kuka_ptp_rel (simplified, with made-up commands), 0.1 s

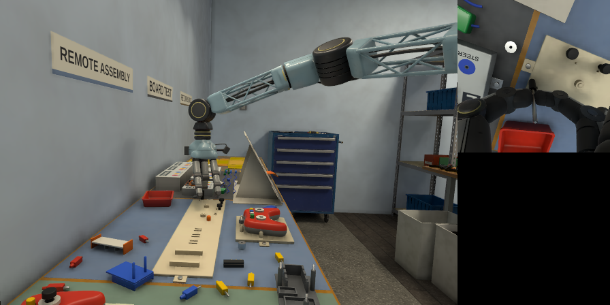R joints 75 84 57 53 -62 70 -120, 587 -701 850, -1 5 -100, -1 100 5, 0, tips 0 -13 156, 30 118 162, 0 9 159, -30 114 166. Torso joints 615. Camera 775 347 1103, -26 -96 -11, -97 26 3

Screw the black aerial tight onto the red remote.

PTP_REL {A1 0.08, A2 -0.66, A3 0.08, A4 0.20, A5 0.38, A6 0.42, A7 -0.03}
SET_index({index_x 0.0, index_y -2.1, index_z 1.7})
SET_ring({ring_x 0.0, ring_y -1.5, ring_z 1.7})
